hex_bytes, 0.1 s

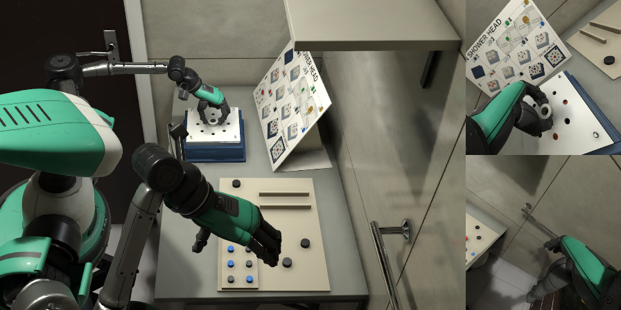R 8 669 491, 0 100 0, 100 0 1, 96, tips 15 -12 123, 21 106 124, 4 106 125, -13 107 122, -28 104 102. L -56 1060 1278, 0 100 0, -100 0 -7, 32, tips 15 -22 124, 24 -69 125, 7 -70 125, -10 -43 56, -22 -42 51. Base. Camera 1154, 1 69 72, 100 -1 0

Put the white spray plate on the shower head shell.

8008008008008008000008008008008008008008008008008008008008008008008377F47B080C7F981C8F680080080080080080080080080080080481780180381C800800800
